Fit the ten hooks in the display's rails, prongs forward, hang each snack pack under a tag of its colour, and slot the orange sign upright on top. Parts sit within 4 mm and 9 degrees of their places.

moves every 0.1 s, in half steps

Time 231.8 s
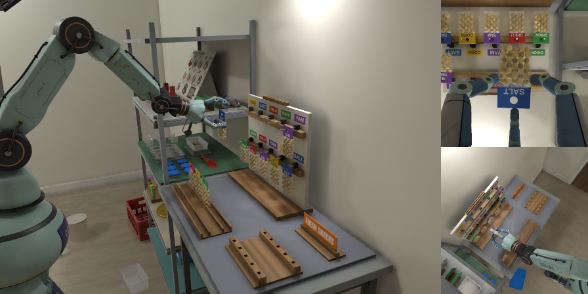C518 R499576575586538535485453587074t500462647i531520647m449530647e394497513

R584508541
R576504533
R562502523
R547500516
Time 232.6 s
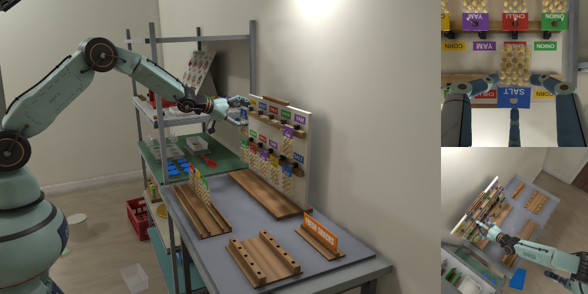C518 R519577584586537535484453587074t500462647i531520647m449530647e405510519

R508504504497500499500
R516506509496500498500
R518508512497500499500
R518508509
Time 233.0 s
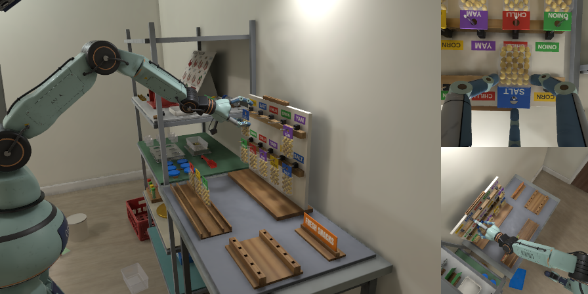C518 R522578585586538535484455588074t500462647i531520647m449530647e406512520

R517510508
R519508506499500498500
R519504506
R517504508
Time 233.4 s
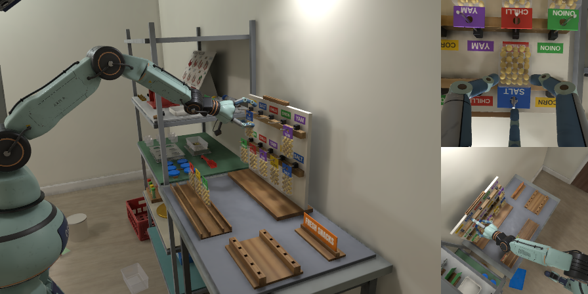C518 R526580587586538535484456588074t500462647i531520647m449530647e409517521

R517506508
R515508507
R508504504
R503502501
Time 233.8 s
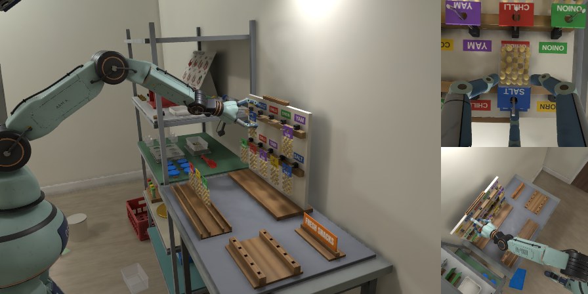C518 R529581588586537535484456588074t500462647i531520647m449530647e411520522

hold
R500500500
Rt500488500i510506500
Rt500479499i514508500
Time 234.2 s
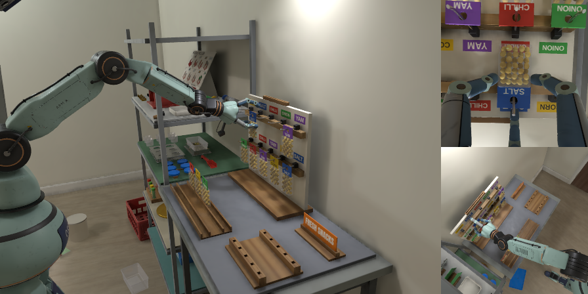C518 R529581588586537535484456588080t500457647i535521647m449530647e411520522

Rt500478499i515509500
Rt500492499i508504500
Rt500505500i501499500
Rt500509501i497497500
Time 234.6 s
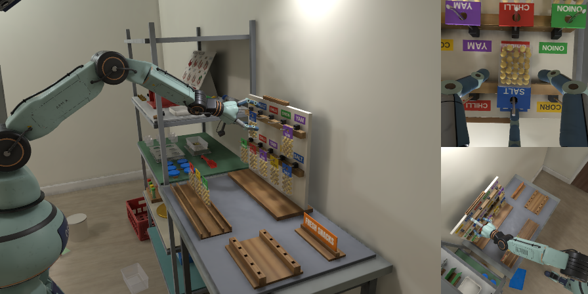C518 R529581588586537535484456588095t500446646i545527647m449530647e411520522

Rt500507501
hold
hold
hold
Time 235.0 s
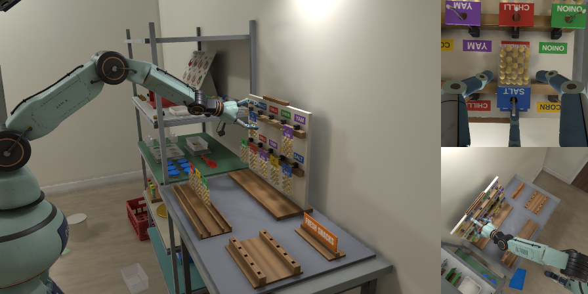C518 R529581588586537535484456588089t500451647i543525647m449530647e411520522

R483500492
R464500486
R446498479
R436500471
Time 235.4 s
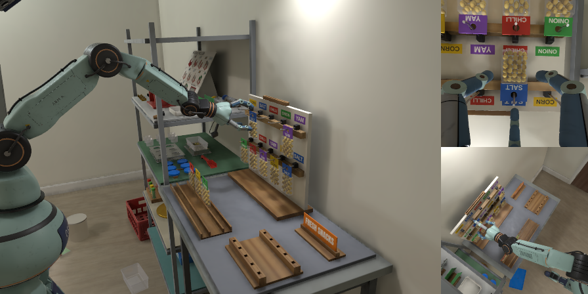C518 R520581585586537535484456588089t500451647i543525647m449530647e407514521

R424504460
R418510452501502502500
R419520442
R425532437
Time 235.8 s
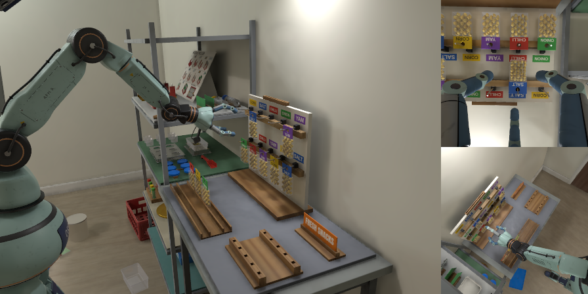C518 R503585574586537534484455588089t500451647i543525647m449530647e399503516

R436548435
R443558435501502502500
R450566438
R452570438
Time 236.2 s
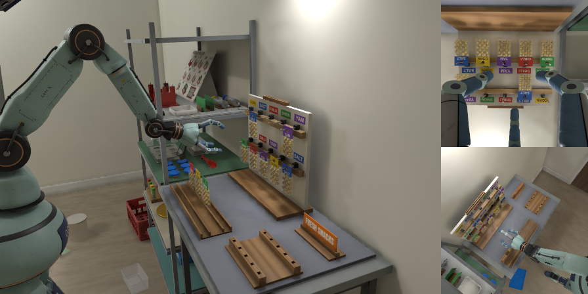C518 R490597560586538534485454588089t500451647i543525647m449530647e398500513

R455572441501502502500
R454574444
R458566449
R462554458
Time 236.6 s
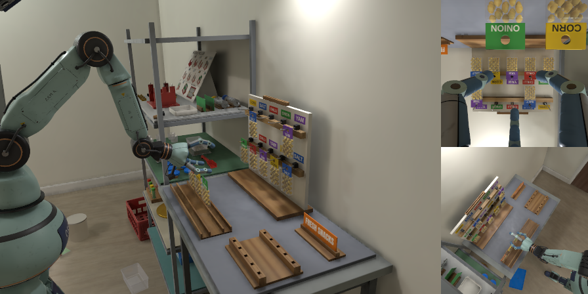C518 R481612548586538534486454588089t500451647i543525647m449530647e404505513

R466540465
R474530472
R484516484
hold
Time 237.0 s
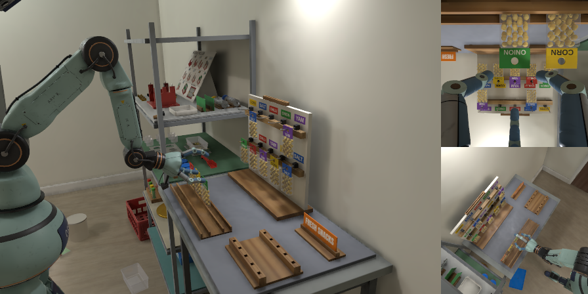C518 R476617543586538533486454588089t500451647i543525647m449530647e407509513

hold
hold
hold
R504516502502500499500
R507534503
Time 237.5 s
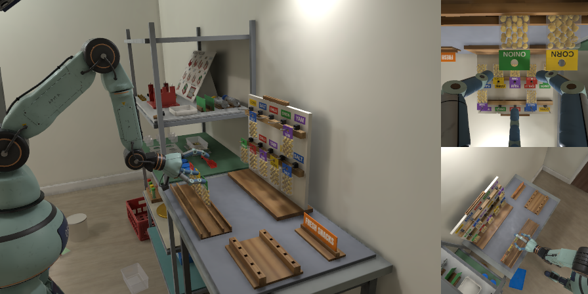C518 R476620544586537534486453587089t500451647i543525647m449530647e408510514

R509548503
R511550505
R509548503500498500500
R507542503
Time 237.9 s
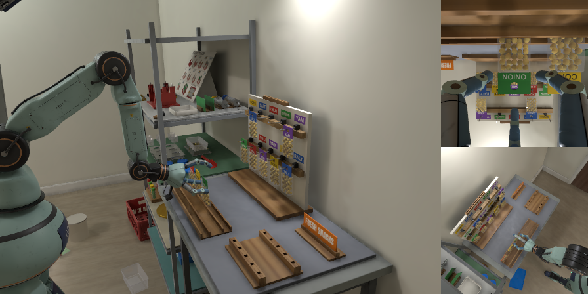C518 R479630545586537534485453587089t500451647i543525647m449530647e415520516

R506534501
R503524501
R502514499
hold
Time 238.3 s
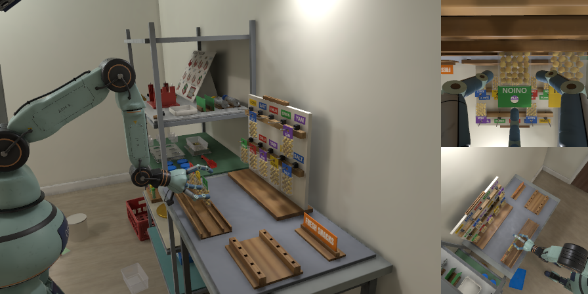C518 R479634545586537534485453587089t500451647i543525647m449530647e417525518

R500500500
hold
Rt500511500i492495500
Ri490494500
hold
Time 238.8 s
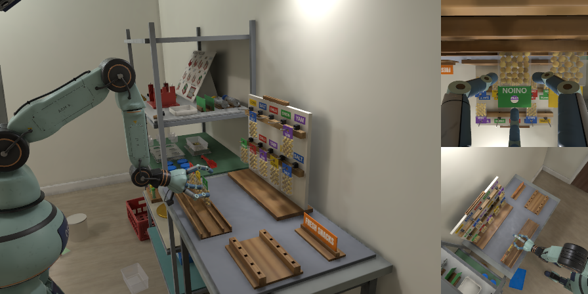C518 R479634545586537534485453587078t500460647i535521647m449530647e417525518

hold
Rt500502500i497498500
Rt500503499i497497500
Rt500505498i496497499
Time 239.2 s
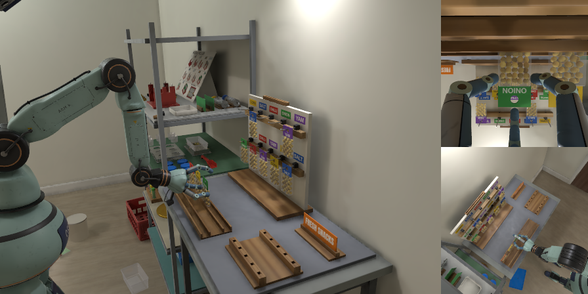C518 R479634545586537534485453587075t500462647i533520647m449530647e417525518

Rt500506498i495496499
Ri494495498
Ri494494498
Rt500504500i494493498
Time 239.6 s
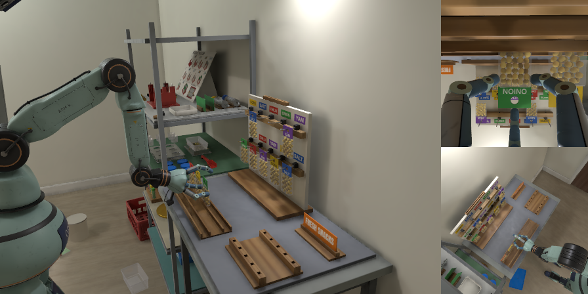C518 R479634545586537534485453587074t500463646i532520647m449530647e417525518

hold
hold
R500478500
R503454501
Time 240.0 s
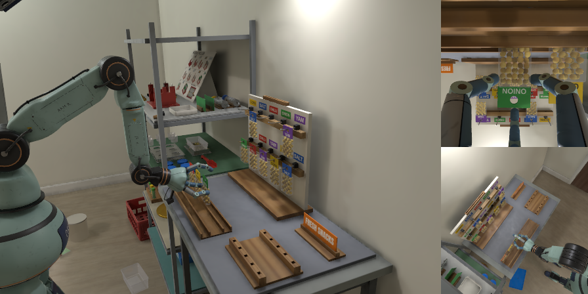C518 R479631545586537534485453587074t500462647i532519646m449530647e417524517

R513436498
R525426495
R542420493
R556416490500498500500
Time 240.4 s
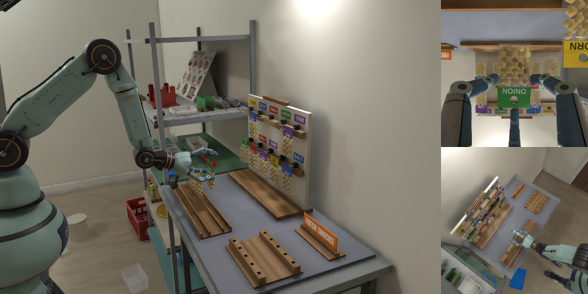C518 R486615544586537535485453587074t500462647i532519646m449530647e410511511

R565418489
R571420490500498500500
R573424489500498500500
R577424488500498500500
